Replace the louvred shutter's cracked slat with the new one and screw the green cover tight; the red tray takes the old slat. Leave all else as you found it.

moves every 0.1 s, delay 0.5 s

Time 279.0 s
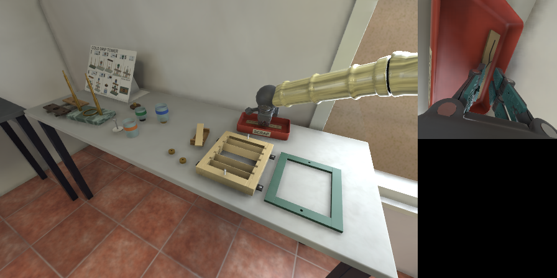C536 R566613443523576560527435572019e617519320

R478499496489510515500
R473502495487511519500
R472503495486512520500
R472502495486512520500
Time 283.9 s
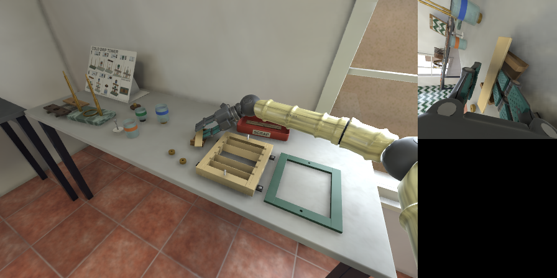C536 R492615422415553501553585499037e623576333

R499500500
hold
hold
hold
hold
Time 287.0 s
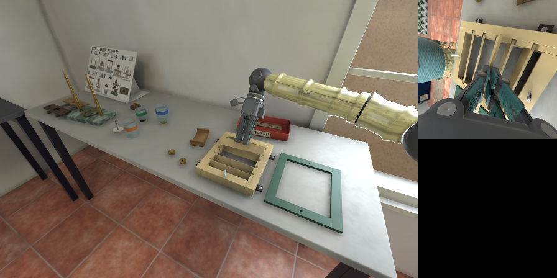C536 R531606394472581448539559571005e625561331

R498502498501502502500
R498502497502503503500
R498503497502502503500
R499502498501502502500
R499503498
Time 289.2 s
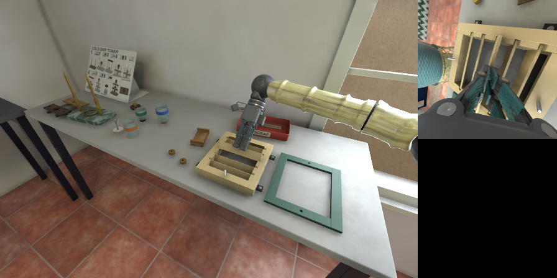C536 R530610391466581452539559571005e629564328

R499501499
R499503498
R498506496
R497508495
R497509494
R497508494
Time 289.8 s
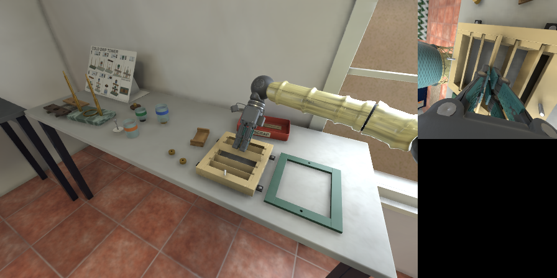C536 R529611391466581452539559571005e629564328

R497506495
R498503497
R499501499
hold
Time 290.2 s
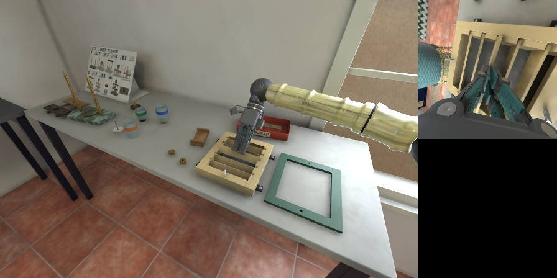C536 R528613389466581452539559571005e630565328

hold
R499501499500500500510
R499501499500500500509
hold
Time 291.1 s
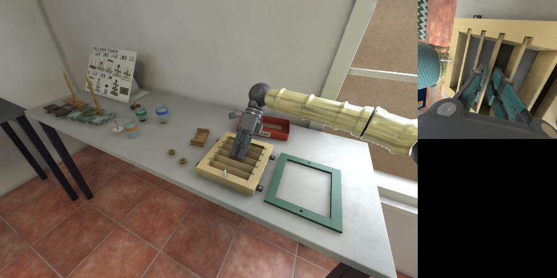C536 R527617387466581452539559571015e630566328

R509477508501505498532
R511477502501510495500
R514477494501517492500
R517478487502523489500
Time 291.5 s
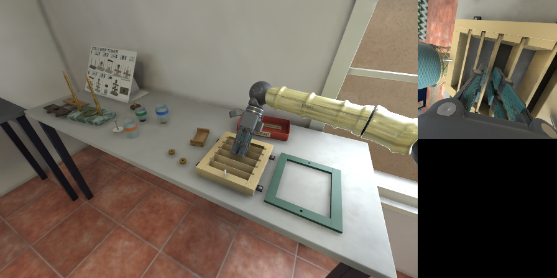C536 R529614389466581452539559571015e630565328

R519480482503528487500
R520483481503530487500
R521488481502530487500e523473467
R521492481502530486500e519475469
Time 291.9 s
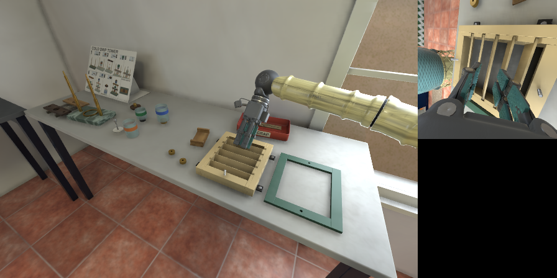C536 R532605391465583456549556566047e631560326

R521496480502530486500
R520499480502531486500
R521505480502531486500
R521509481502530486500
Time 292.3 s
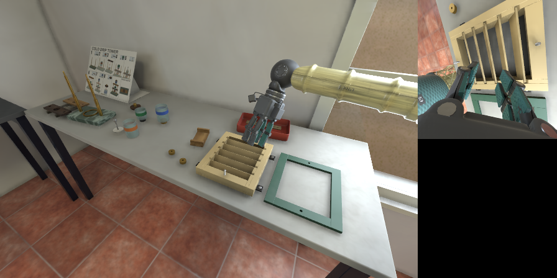C536 R542597382468592477585539535047e645544310

R520512482502528487500
R517514484502525488500
R513512487501520490500
R508509491501513493500
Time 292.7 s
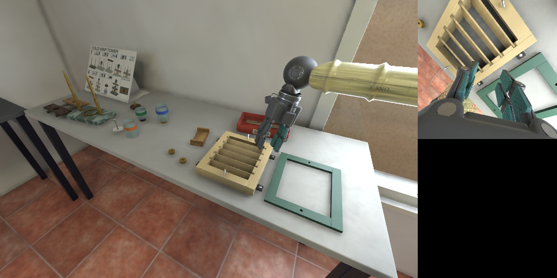C536 R552597374481598492598519493047e651533297

R504505496501507496500e500499499
R502502499
hold
hold
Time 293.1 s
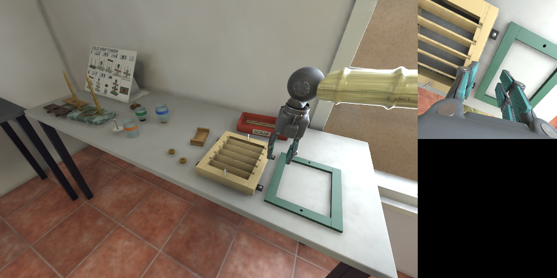C536 R559602367495600499592504460047e652527291

hold
hold
R500504500
R499509500
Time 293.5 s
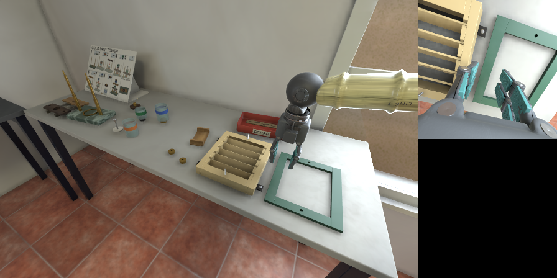C536 R561603366500600500588500452047e652525290

R499517500499500500500
R500523500
R500524500
R499522500
R499518500
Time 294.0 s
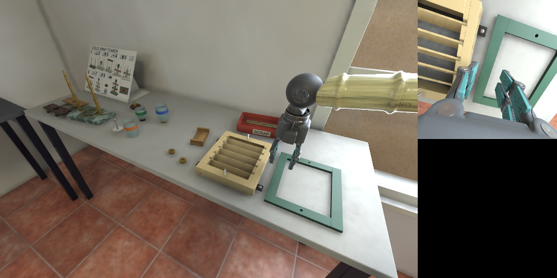C536 R561604366500600500588500452047e652525290

R500513500
R500508500500500501500
R499505500
hold
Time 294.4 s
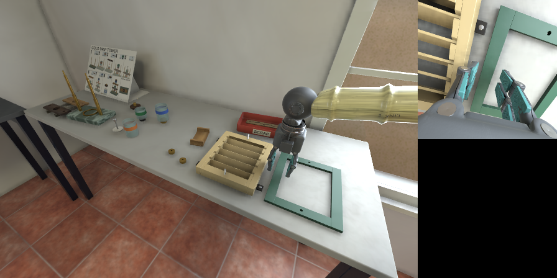C536 R560615366500600499588499452047e652529293

hold
R500499500
hold
R500500500500500500470
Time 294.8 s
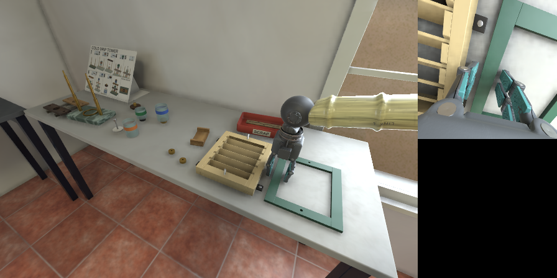C536 R560620366500600499588500452047e652531294

hold
hold
hold
R500499500
R500493500
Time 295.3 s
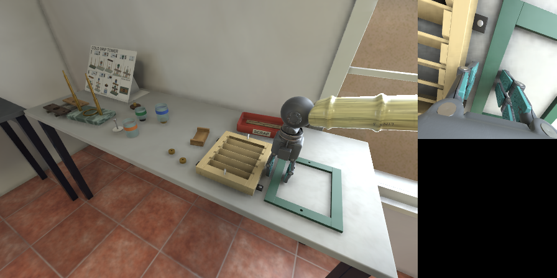C536 R560620366500600499588500452044e652531294

R499485500
R499473500
R499464500e499488493
R496463502500500499500e497488496
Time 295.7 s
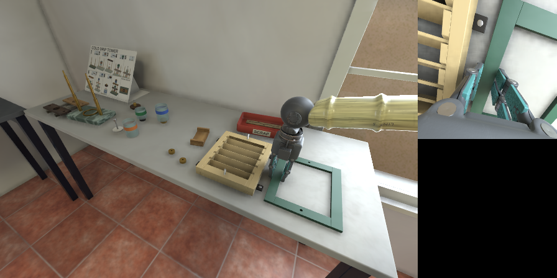C536 R561620366500600499588500452028e652531294

R491470505
R479482512
R466492519
R457498524
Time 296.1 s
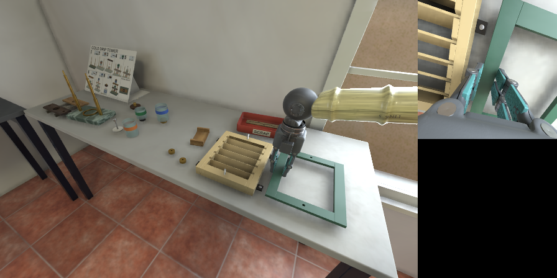C536 R560609366499600499588500452028e652527291

R453499526
R453500526e460497536
R453500526e460500534
R452500527e458500533
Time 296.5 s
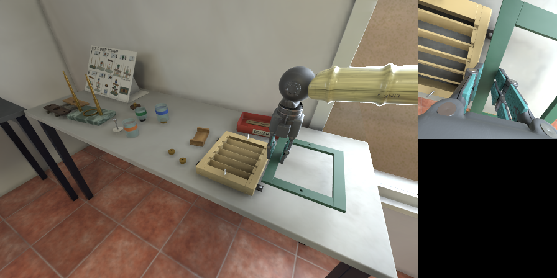C536 R554601369500600499588500452028e648523294

R452500527e457500531
R454500526e458501528
R459501523e461503524
R470503517
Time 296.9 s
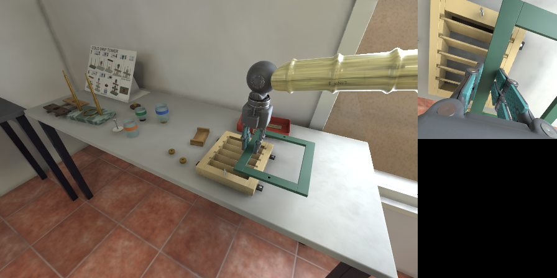C536 R534600381501600499588499452028e632519309

R482506510
R493506504
R498506501
R500503500
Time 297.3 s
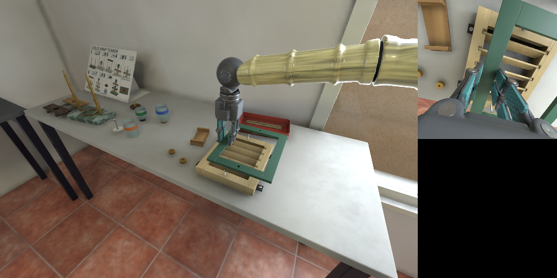C536 R512600393501600499588499452028e609520325

hold
hold
hold
R500500500
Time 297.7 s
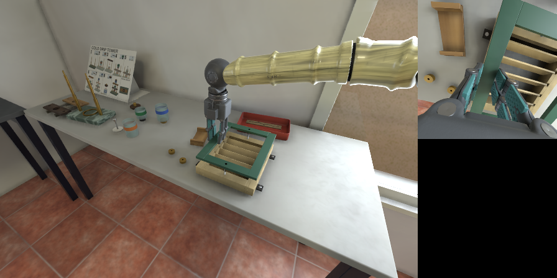C536 R507603396500600499588500452028e604522328

R499501499
R499503498
R499503498
R499503499
R500503500
R500504500
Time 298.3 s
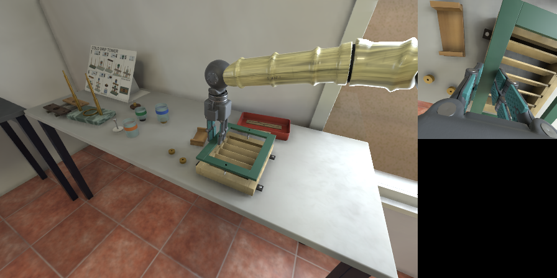C536 R507604396500600500588500452028e604522328

R500504500
R499503500
R499502500
hold
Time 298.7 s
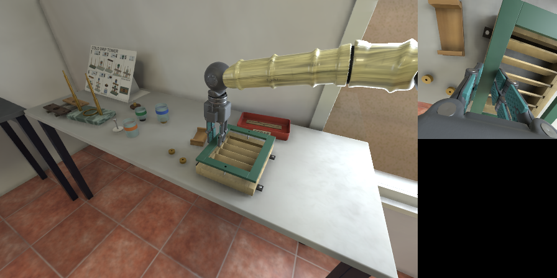C536 R507605395500600499588500452028e604522329

hold
hold
R500502500
R500504500
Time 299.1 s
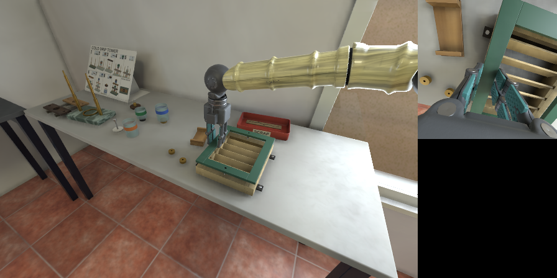C536 R507607395500600500588500452028e604523329

R500508499
R500510499
R500509500
R500506500
hold
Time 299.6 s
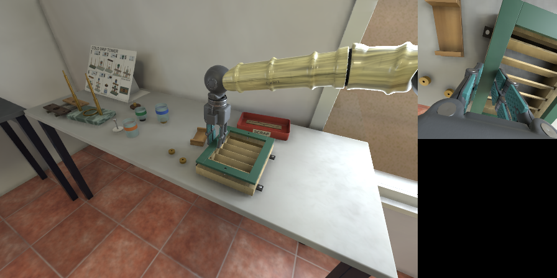C536 R507607395500600500588500452028e604523329

R500501500
hold
hold
R500501500500501499517
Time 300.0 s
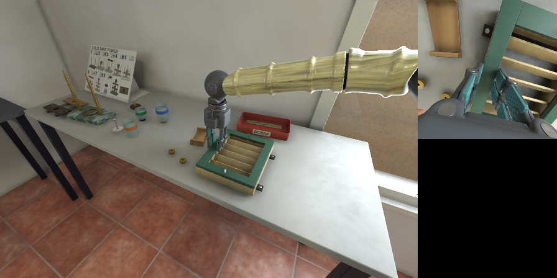C536 R507611395500600499588500452028e604525330

hold
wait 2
R500497500
R499493500
R498487500500498500500
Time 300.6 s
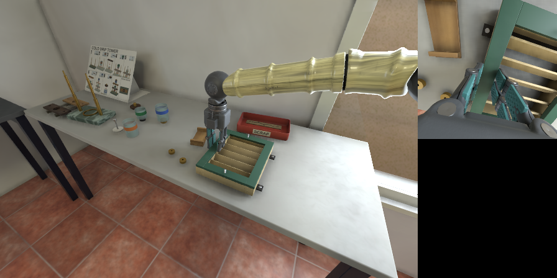C536 R507612395500600499587499452030e604525330

R496482499500494500500
R491483500500486500500
R482488501500474500500
R474493501500463500500
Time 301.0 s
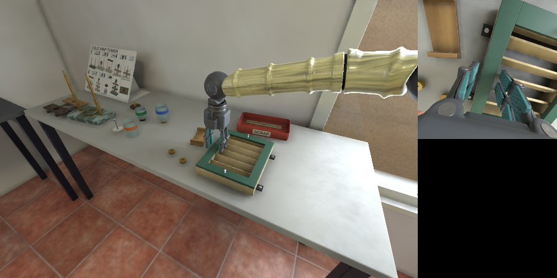C536 R507611395501600499587499451045e604525330

R468495500500456500500
R467496500500452500500e481517515
R466497501500451500500e480520516
R467499501500451500500e478518515
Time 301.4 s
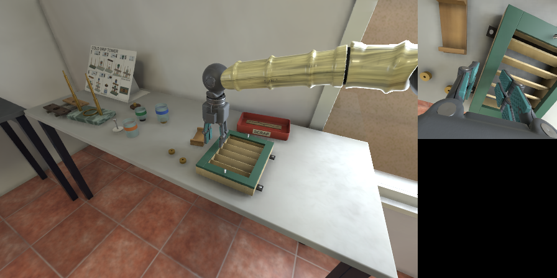C536 R504604396500600499594499466045e601523331

R466501501501451500500
R466501500501451501500
R466502501500451500500
R468504501500452500500
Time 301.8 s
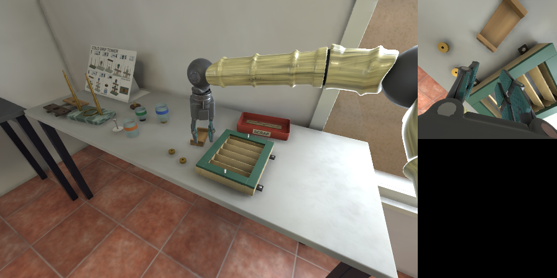C536 R491602396501600499595499532045e593530337

R469505500500455500500
R475504500501464500500
R483503500500475500500
R491502500500486500500
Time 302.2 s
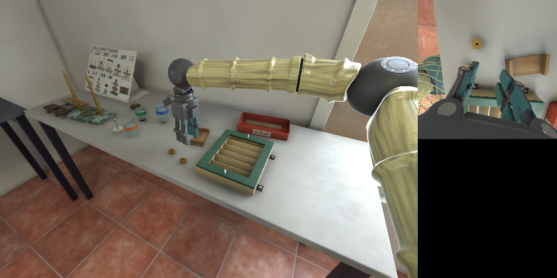C536 R476602396500600500549500587045e582537343

R497501500
hold
R500499500500500501500
hold
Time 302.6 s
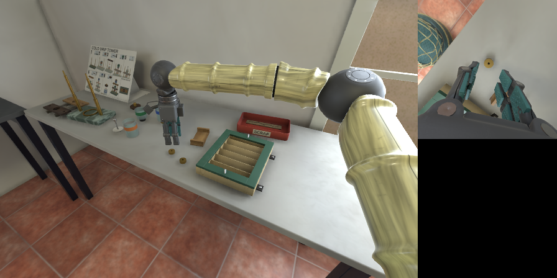C536 R464604396500600500491500600045e573542346

R500500500
R500504500
R499509499
R499517499
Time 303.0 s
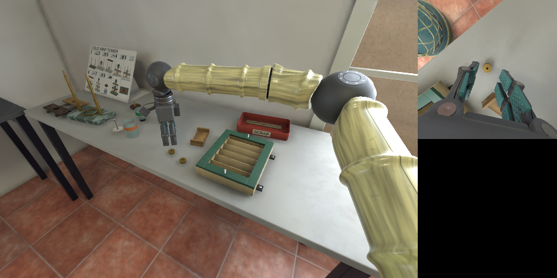C536 R462605396501600500483500598045e572543346

R499526499
R499528499
R499523499
R500515499
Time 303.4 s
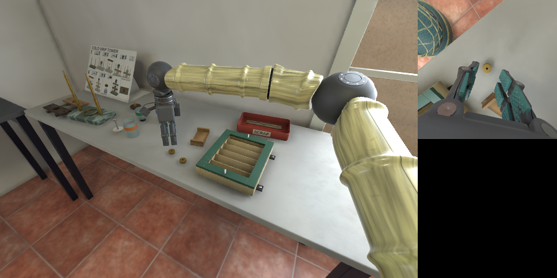C536 R462606396500600500482500598045e572544347

R500509500
R500504500
hold
hold
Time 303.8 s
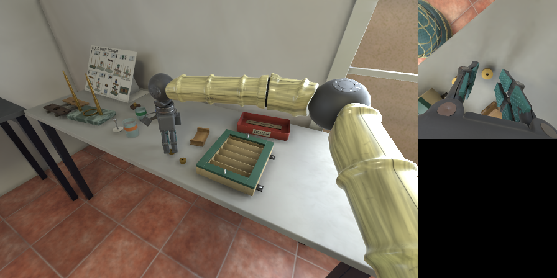C536 R462615396500600499482500598045e572548347

R500500500500500500469
hold
hold
hold
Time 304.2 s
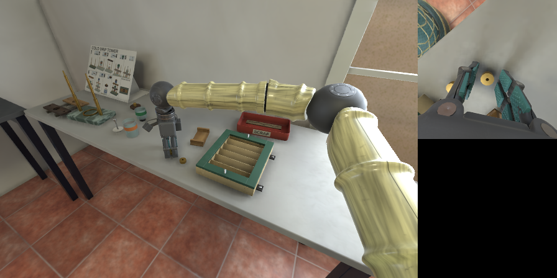C536 R462620396500600500482500598045e572550348

R499498500
R499492500
R500484500
R503472500500498500500
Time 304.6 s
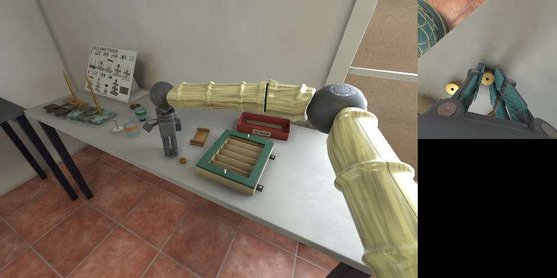C536 R462620396500600500482500598022e572550348

R507463501500495500500e506486495
R518465503500487500500e515490495
R531472505500478499500e525494494
R543480508500470499500
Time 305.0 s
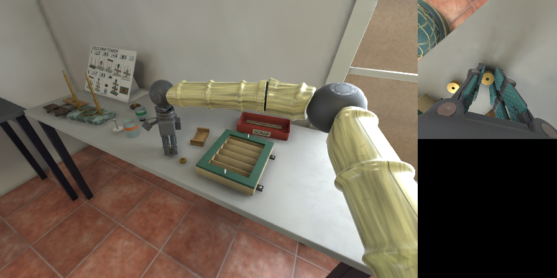C536 R462618396500600500482500598022e572549348

R549485509500465499500
R551487509500463500500
R552488509500463500500
R552490509500462499500
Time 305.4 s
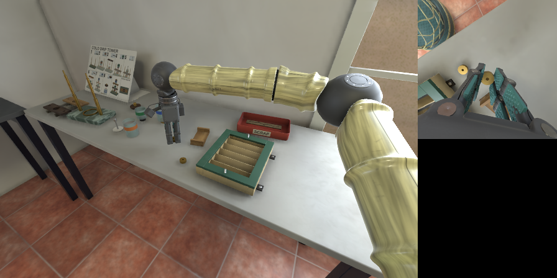C536 R470602397500600500464500593022e579544345

R551491509500462499500
R550493509500462499500
R552494508500462499500e533509487
R552496508500462499500e532512487
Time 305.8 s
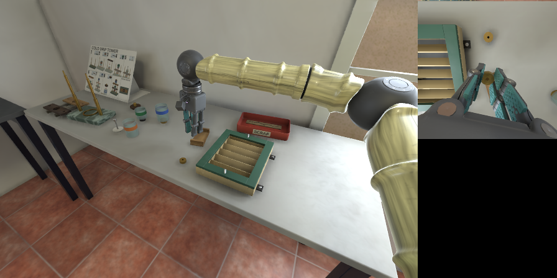C536 R489597401499600500425499566022e592545342

R551497509500463499500
R548498509500464499500
R544499508500466499500
R533500506500475499500
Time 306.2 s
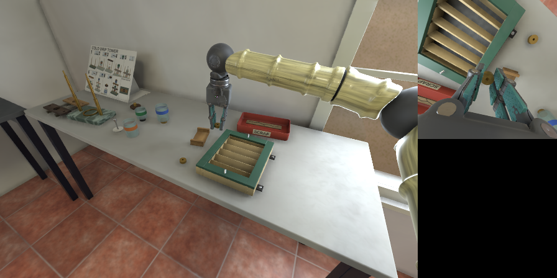C536 R511593405500600500401500515022e608547337

R521500504500484500500
R509499501500492500500
hold
hold
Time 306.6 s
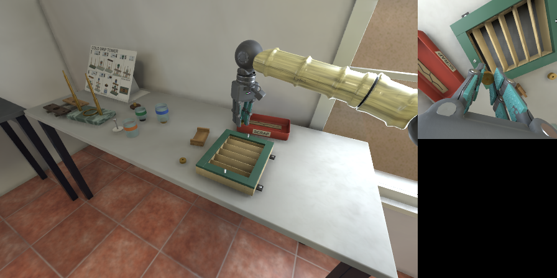C536 R533592408500600500408500462022e622552331

R499500500
R499501500
R499504500
R499508500
